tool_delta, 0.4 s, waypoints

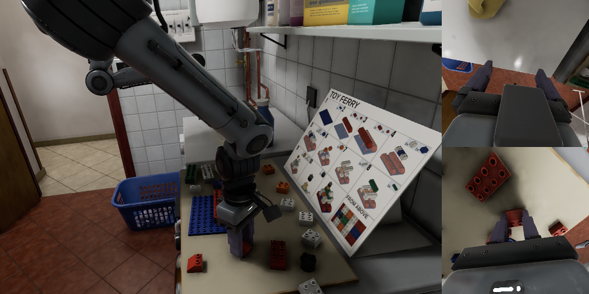R 15 446 472, 0 100 0, -64 0 -77, 30. L -110 337 1136, 0 100 0, 17 0 -98, 94. Base. Camera 474, -3 40 91, 100 7 0

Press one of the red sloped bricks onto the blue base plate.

R489497469500499515470 B500500500
